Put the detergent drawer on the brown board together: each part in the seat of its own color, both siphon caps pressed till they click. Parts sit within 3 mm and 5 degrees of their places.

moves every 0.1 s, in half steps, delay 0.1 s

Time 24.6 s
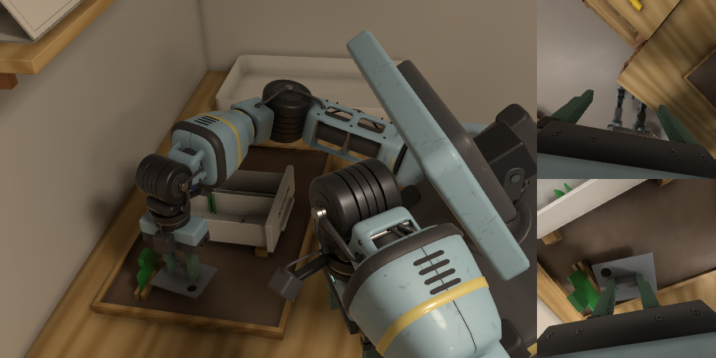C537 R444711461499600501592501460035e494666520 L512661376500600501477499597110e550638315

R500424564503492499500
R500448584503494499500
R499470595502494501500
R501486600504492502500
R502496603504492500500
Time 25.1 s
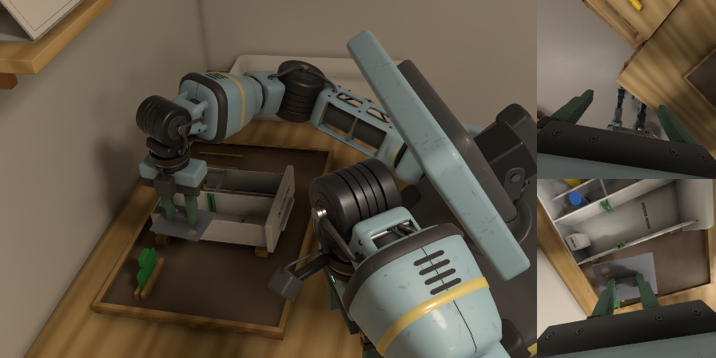C537 R444696482498600503594503466035e501660529 L512661376500600501477499597110e550638315

R501500605504492500500
R499500604502492501500e535510548
R500502602502494501500e535508543
R501506600504494500500
R501514591504494500500
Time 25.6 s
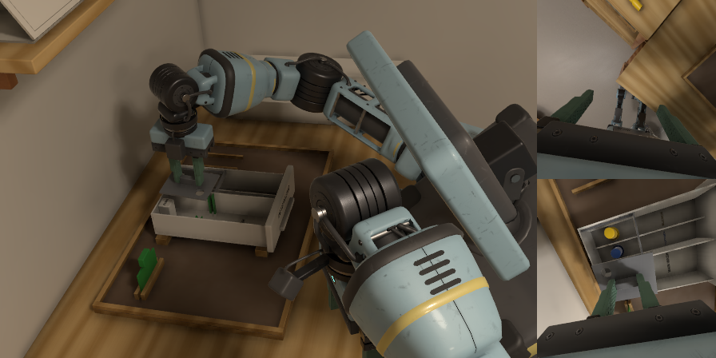C537 R445696510497600505596504473035e510664543 L512661376500600501477499597110e550638315

R500520575504494502500
R500524547502496501500
R500524518
R500514504
hold
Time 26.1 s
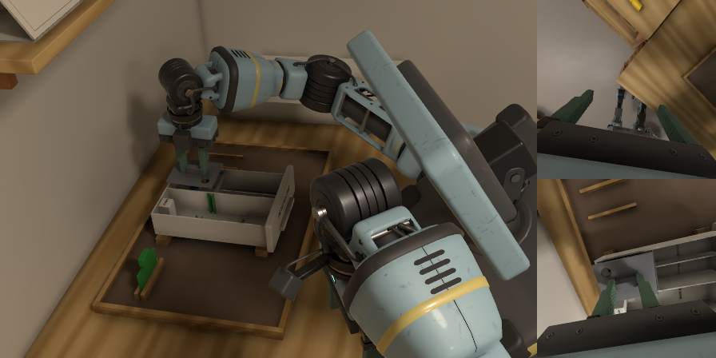C537 R445702524497600507597505477035e515668549 L512661376500600501477499597110e550638315

R500500500
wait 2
R500504500500498500500
R500508500
R500510500
R501508498
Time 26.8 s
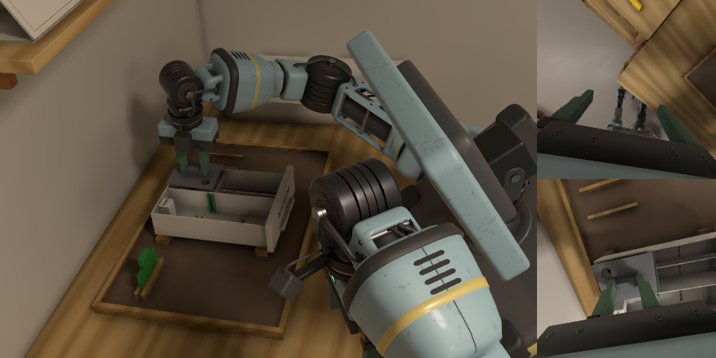C537 R445703524497600507597505478035e516669549 L512661376500600501477499597110e550638315

R502504496
R503502495
R502504496496500498500
R500506500493500497500
R499506502491500496500
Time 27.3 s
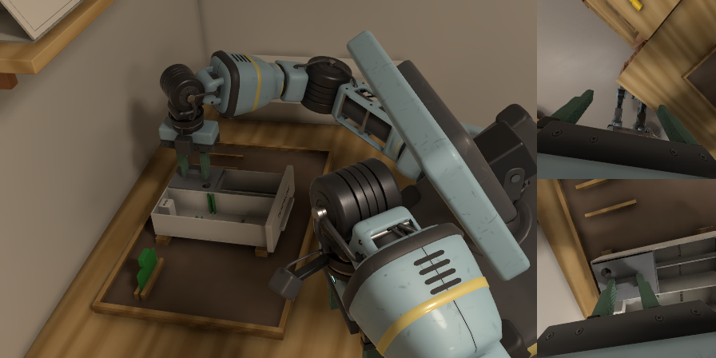C537 R445704524497600506597504478035e516669550 L512661376500600501477499597110e550638315

R499506502493500497500
hold
R500500500497500501500
R500500500
R500500500500500500500
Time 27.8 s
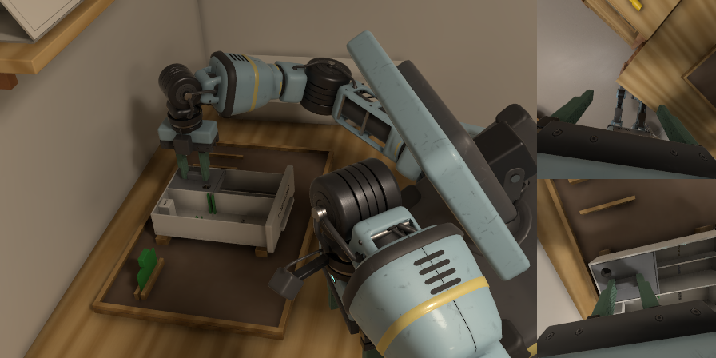C537 R445706524499600500597501478035e516670550 L512661376500600501477499597110e550638315

R500500500500500500512
hold
hold
hold
R500498500
R500482500
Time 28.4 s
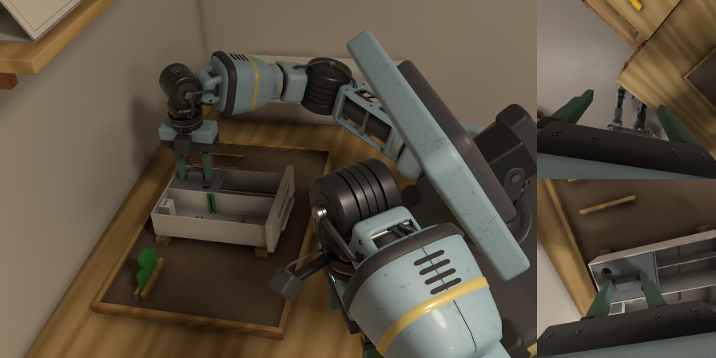C537 R445706524499600500597501478047e516670550 L512661376500600501477499597110e550638315

R498466495500500500487
R491464473
R483470448e472472467
R476480424
R471488413
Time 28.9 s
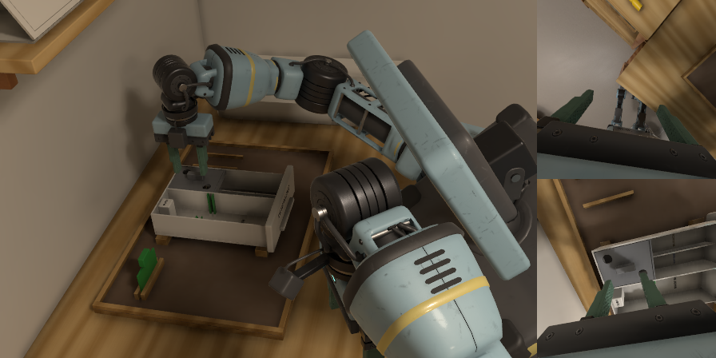C537 R442698516499600500597501478035e510665543 L512661376500600501477499597110e550638315

R469498408
R467500407500502500500
R468502405
R470502406
R471504408
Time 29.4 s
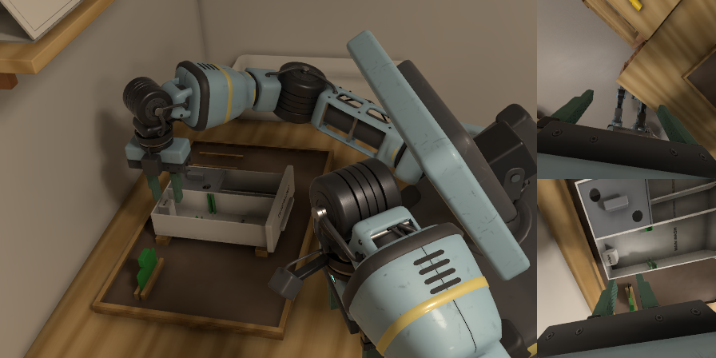C537 R434697493500600500597500477034e500662529 L512661376500600501477499597110e550638315

R470506410500500500500
R474512421
R478516434
R487520458e489502464
R492520479e493500481
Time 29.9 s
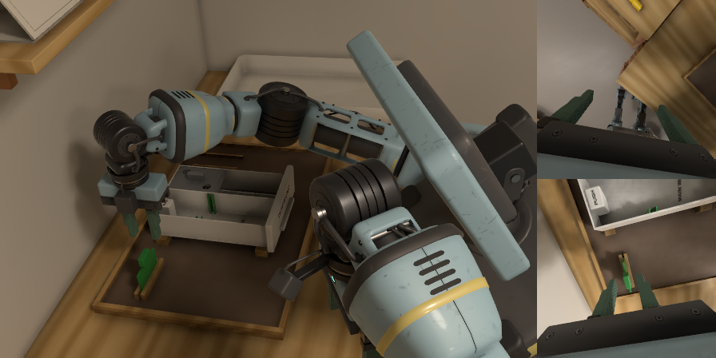C537 R427700470500600500597500477034e492662509 L512661376500600501477499597110e550638315

R496510494
hold
R500500500
hold
R500502500
R500514500
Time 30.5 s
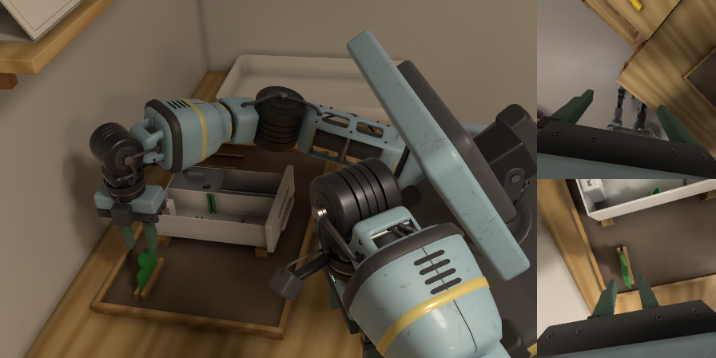C537 R426702467500600500597500477034e491662507 L512661376500600501477499597110e550638315

R500528500500498500500
R500534500
R500534500
R500524500
R500512500
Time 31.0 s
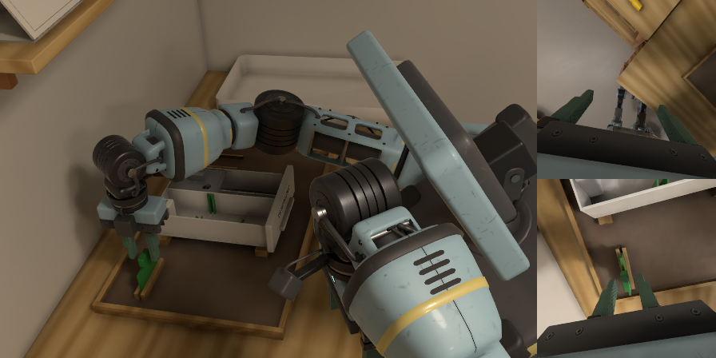C537 R426709467500600500597500478034e490665509 L512661376500600501477499597110e550638315

R500506500
hold
hold
R500498500500500500466
hold
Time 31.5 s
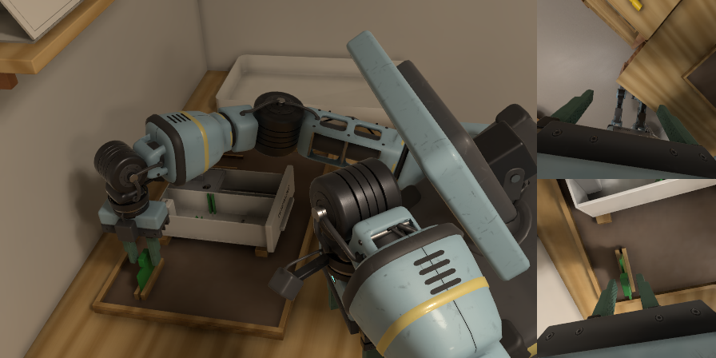C537 R426711467500600500597500478034e490666509 L512661376500600501477499597110e550638315

hold
R500500500
hold
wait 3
R500482500
R501460503
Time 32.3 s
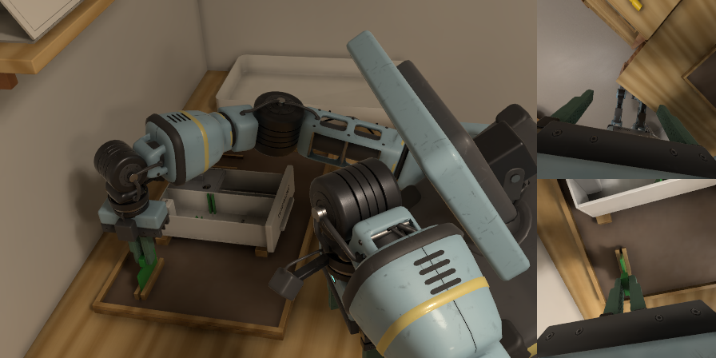C537 R426711467500600500597500478011e490666509 L512661376500600501477499597110e550638315

R508436511
R516422521
R529426541
R543440558498500499500
R552458572
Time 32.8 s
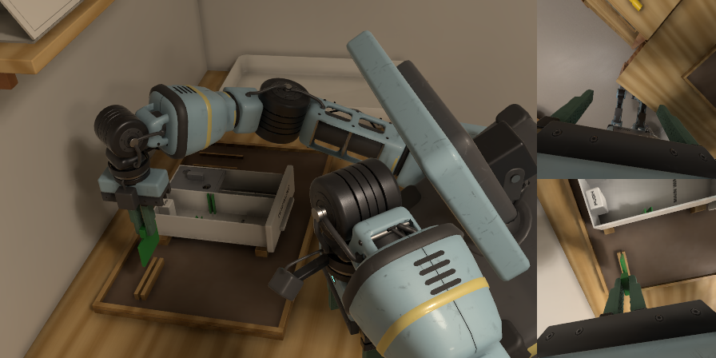C537 R430694472500600501598500478011e493659512 L512661376500600501477499597110e550638315

R557474576
R558486579500502500500
R559494577e550508581
R553502570e547510569
R542512556
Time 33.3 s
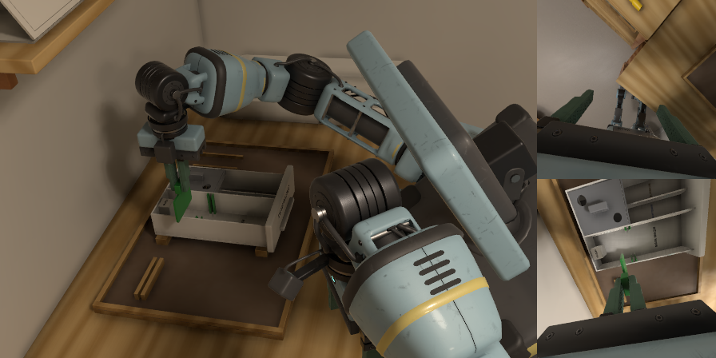C537 R445688493499600499597501477011e506659535 L512661376500600501477499597110e550638315

R526520534
R511520514
R503512504
hold
hold
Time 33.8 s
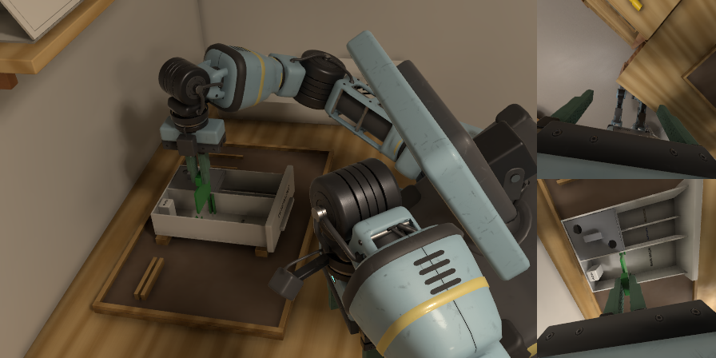C537 R452691501500600500597500477011e512663544 L512661376500600501477499597110e550638315

R500502500
R498504499
R498506499
R498508499
R500510500
R500510500
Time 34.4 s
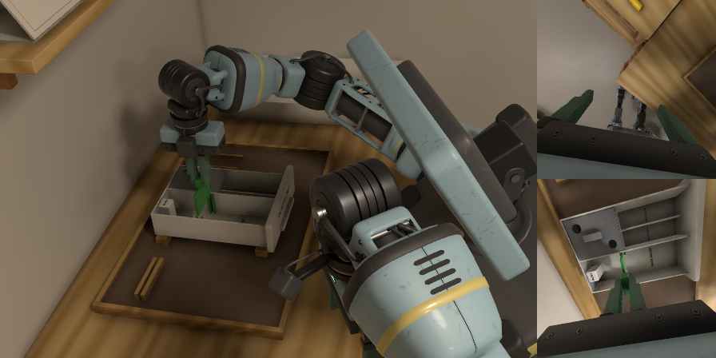C537 R451693501500600500597500477011e512663544 L512661376500600501477499597110e550638315

R500510500
R500506500
hold
hold
R500510500
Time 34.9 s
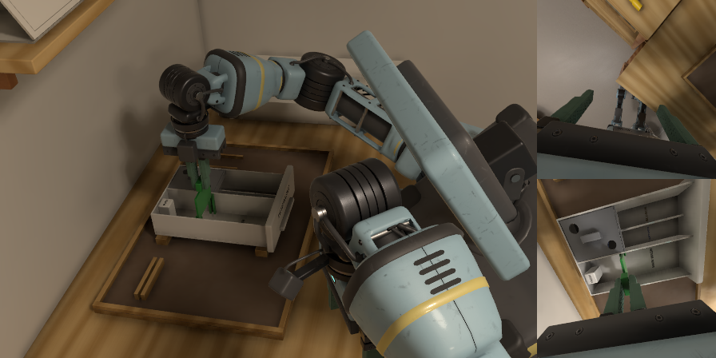C537 R451695501500600500597500477011e512664544 L512661376500600501477499597110e550638315

R500522500
R500532500
R500536500
R500534500
R500528500
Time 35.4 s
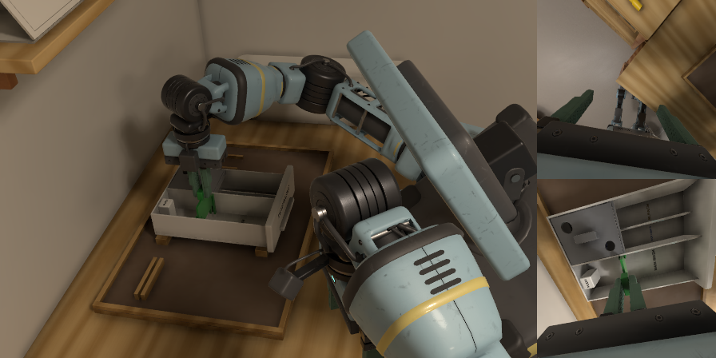C537 R451701501500600500597500477011e512667546 L512661376500600501477499597110e550638315

R500520500
R500512500
hold
hold
hold
hold
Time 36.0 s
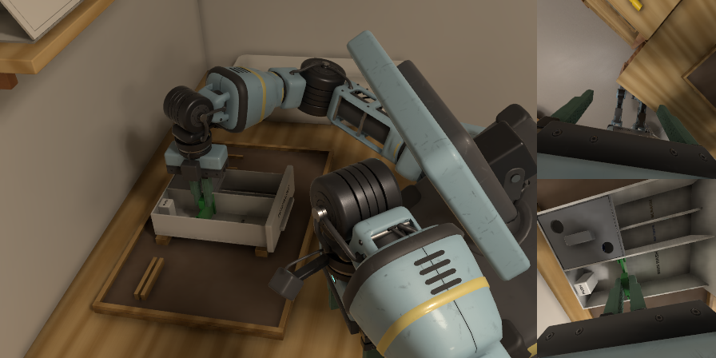C537 R451706501499600500597500477011e512669546 L512661376500600501477499597110e550638315

R500502500500500500515
hold
hold
hold
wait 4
R500492500
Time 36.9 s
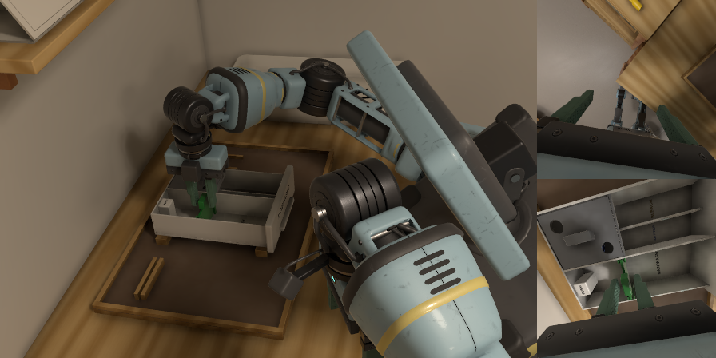C537 R451706501500600500597500477026e512669546 L512661376500600501477499597110e550638315

R500476500
R503456499e499478493
R505440498e498474490
R512434494500500500540e497470488
R520434490500500500540
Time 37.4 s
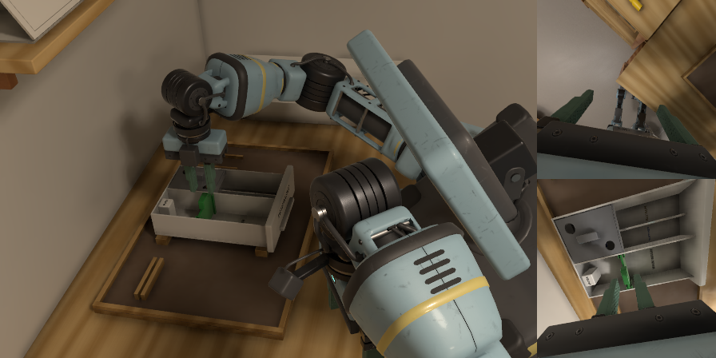C537 R452695501500600500597500477026e512665545 L512661376500600501477499597110e550638315

R527438486500500500540
R531450486
R526464488
R517478493
R509490495
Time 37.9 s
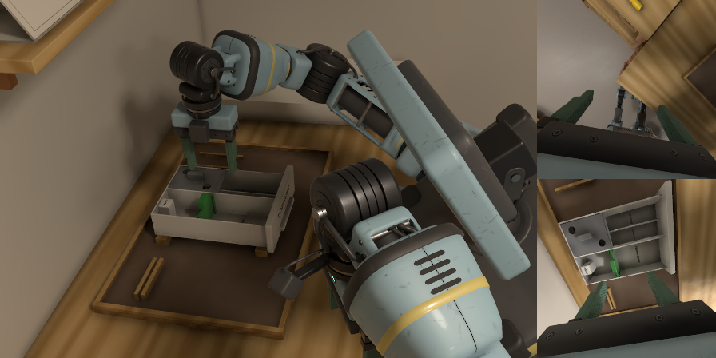C537 R459681497500600500597500477070e513659544 L512661376500600501477499597110e550638315

hold
R500500500
hold
hold
hold
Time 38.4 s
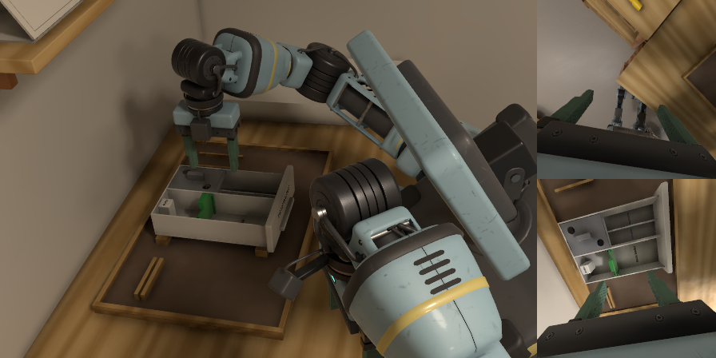C537 R460681497500600500597500477070e513659544 L512661376500600501477499597110e550638315

hold
hold
hold
hold
hold
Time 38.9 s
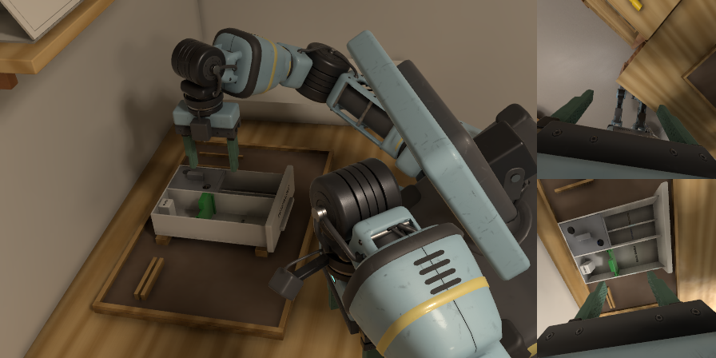C537 R460681497500600500597500477070e513659544 L512661376500600501477499597110e550638315

done
